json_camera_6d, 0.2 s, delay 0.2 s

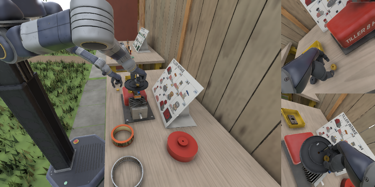R -21 -56 774, -2 83 56, 72 -37 58, 7, tips 14 32 124, 16 65 125, 7 43 68, -10 40 60, -21 40 55. L -201 -63 1090, -1 83 56, -98 11 -18, 22, tips 15 -21 124, 16 -73 125, 6 -43 74, -10 -40 66, -21 -40 59. Base. Camera 606, 1 -83 -56
{"right": {"position": [-0.021, -0.056, 0.774], "rotation": [-0.692, -0.412, 0.592, 0.721, -0.372, 0.584], "gripper": 0.007, "thumb": [0.014, 0.032, 0.124], "index": [0.016, 0.065, 0.125], "middle": [0.007, 0.043, 0.068], "ring": [-0.010, 0.040, 0.060], "little": [-0.021, 0.040, 0.055]}, "left": {"position": [-0.201, -0.063, 1.090], "rotation": [0.208, 0.552, -0.808, -0.978, 0.107, -0.179], "gripper": 0.022, "thumb": [0.015, -0.021, 0.124], "index": [0.016, -0.073, 0.125], "middle": [0.006, -0.043, 0.074], "ring": [-0.010, -0.040, 0.066], "little": [-0.021, -0.040, 0.059]}, "base": [0.000, 0.000, 0.000]}

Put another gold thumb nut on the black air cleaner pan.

{"right": {"position": [-0.019, -0.057, 0.774], "rotation": [0.040, -0.559, 0.828, 0.999, 0.034, -0.026], "gripper": 0.000, "thumb": [0.017, 0.047, 0.119], "index": [0.017, 0.051, 0.121], "middle": [0.007, 0.043, 0.064], "ring": [-0.010, 0.041, 0.057], "little": [-0.021, 0.041, 0.052]}, "left": {"position": [-0.201, -0.063, 1.090], "rotation": [0.208, 0.552, -0.807, -0.978, 0.107, -0.179], "gripper": 0.022, "thumb": [0.015, -0.021, 0.124], "index": [0.016, -0.073, 0.125], "middle": [0.006, -0.043, 0.074], "ring": [-0.010, -0.040, 0.066], "little": [-0.021, -0.040, 0.059]}, "base": [0.000, 0.000, 0.000]}
